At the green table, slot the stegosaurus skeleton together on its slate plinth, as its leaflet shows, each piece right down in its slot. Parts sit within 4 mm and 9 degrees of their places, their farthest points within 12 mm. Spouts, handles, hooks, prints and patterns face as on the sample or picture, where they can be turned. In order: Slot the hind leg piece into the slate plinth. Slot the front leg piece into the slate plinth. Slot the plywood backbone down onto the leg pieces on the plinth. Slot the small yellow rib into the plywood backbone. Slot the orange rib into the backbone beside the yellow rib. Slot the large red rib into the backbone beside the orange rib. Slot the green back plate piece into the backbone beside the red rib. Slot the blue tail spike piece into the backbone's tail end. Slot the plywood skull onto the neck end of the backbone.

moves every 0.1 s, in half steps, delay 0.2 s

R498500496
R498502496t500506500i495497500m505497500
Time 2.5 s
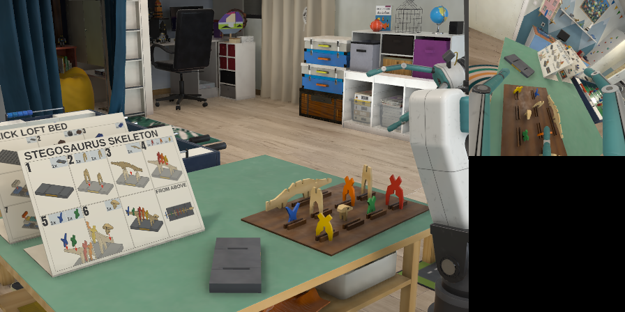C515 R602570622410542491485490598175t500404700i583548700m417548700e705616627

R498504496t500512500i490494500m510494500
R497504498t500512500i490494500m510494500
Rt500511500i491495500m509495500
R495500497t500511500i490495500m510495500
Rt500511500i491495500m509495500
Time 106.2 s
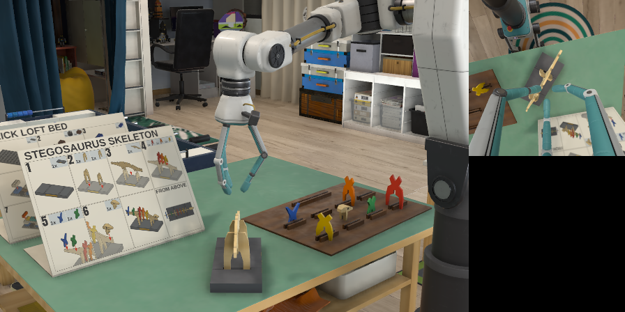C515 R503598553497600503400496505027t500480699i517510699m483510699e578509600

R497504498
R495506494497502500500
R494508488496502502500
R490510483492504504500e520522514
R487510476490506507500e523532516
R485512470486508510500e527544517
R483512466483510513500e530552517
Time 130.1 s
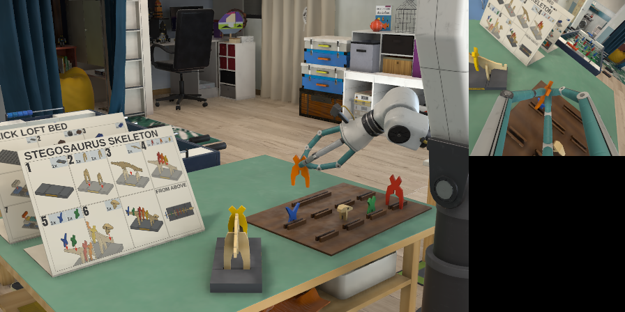C515 R545603609430557543553502585000t500492698i504504698m497505698e676591551

R406478398497466500500e456504527
R406480398499466502500m534468475e451504527
R407484396499466502500e448504524
R406488398497466500500
R411500402498466499500
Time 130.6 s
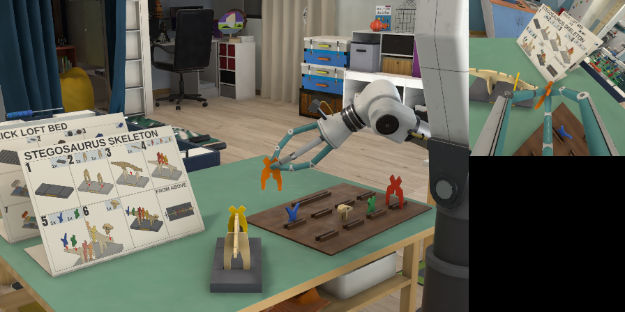C515 R524597584421557523529503596000t500492698i504504698m497505698e660594557

R415514410498470499500
R434540431500476500500i462471472m533467475
R453562452499484502500e503502495
R476572475499490502500e525500493
R490566490e532498493
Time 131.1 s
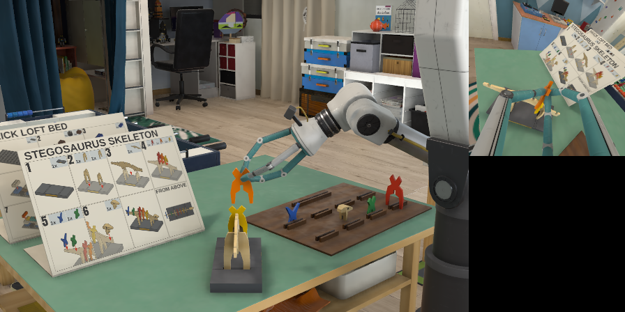C515 R508601566418557506510503599000t500492698i504504698m497504698e648595557

R497544498
R497524500
Ri463470473m532467476
hold
hold
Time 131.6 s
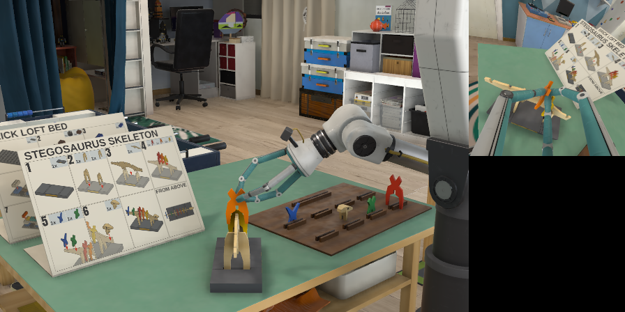C515 R507609564418556504508504600000t500492698i504504698m497504698e651596556

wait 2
R496510502501500498500m531467476
R495516504504498498500
R495522504
R495522504
R498520503
R499518502i464471473m530467476
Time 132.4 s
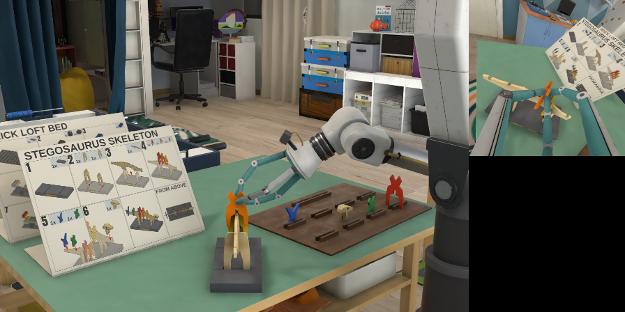C515 R506611565418557505507502600000t500491699i504503698m497504698e651596556

R497514500
R497510500
Rm529466477
hold
hold
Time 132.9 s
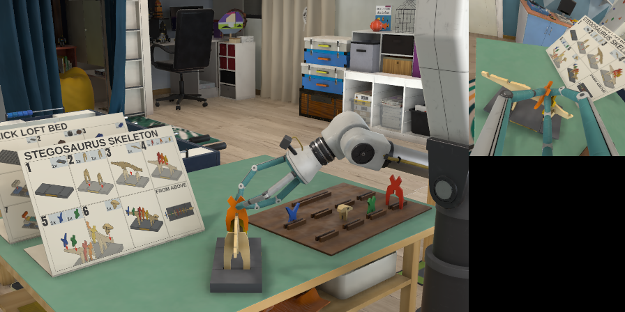C515 R506613565418557505507502600000t500491699i504503698m497504698e651596555

hold
hold
R497506500i465470474
hold
hold
Rm528466478
R497504500501500498500
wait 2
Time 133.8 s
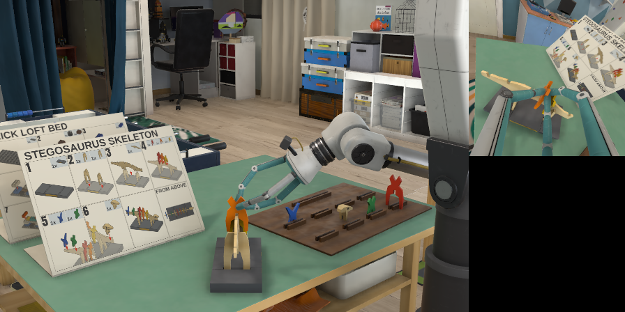C515 R506614565418557505507502600000t500491699i504503698m497503698e651596555

R496508499
R497514500t501538481i466470474m527466478
R497520500
R497524500
R497524500
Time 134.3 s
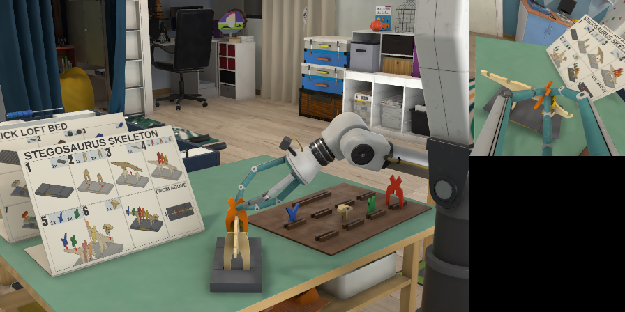C515 R506614565418557505507502600000t500491699i504503698m497503698e651596555

R498524499
R498516499
hold
Rt501539481m526466478
hold
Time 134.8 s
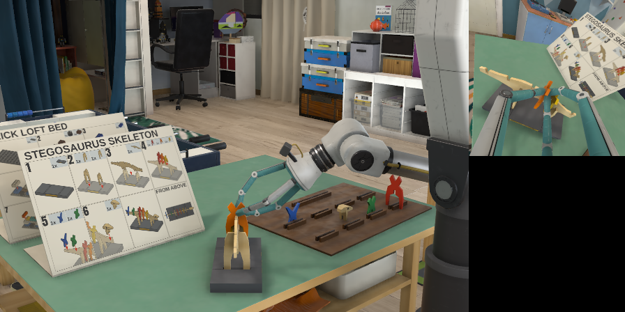C515 R507617565418557505507502600000t500491699i504503698m497503698e652596554

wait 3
R499508502t500520492i482484489m516485491
R498506503t500501500i500500501m500500501
Rt500499500i501500500m499500500
R498502503t500498500i501500500m499500500
R496490502500500493500t500498500i501500499m499500499
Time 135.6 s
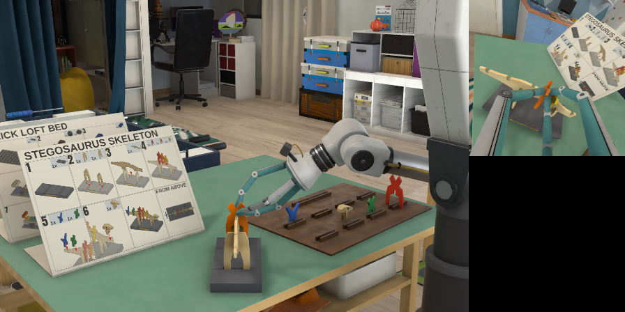C515 R507617565418557505507502600003t500489699i506504699m496504699e652596554

R494472501500500486500t500498500i502500499m498500499e485492531
R492450501499500477500t500494500i508504500m491504500e460488545
R492436501498500472500t500494500i508504501e440484556
R492432501498500469500t500497500m494503501
R493432500499498467500
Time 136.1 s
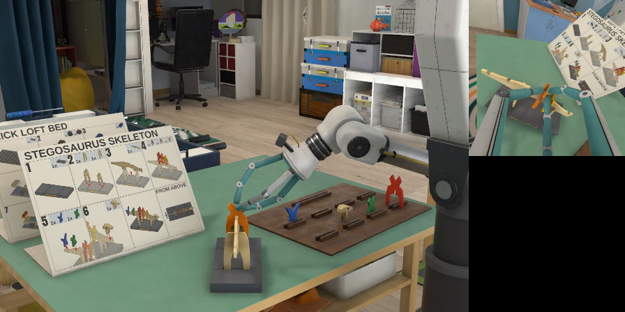C515 R507611565424565505508501600019t500482699i513508699m488508699e644595560

R493438500500492466500t500501500m499500501
R493448500504486464500
R494466501507478463500
R496482499510472463500
R496494499511468464500
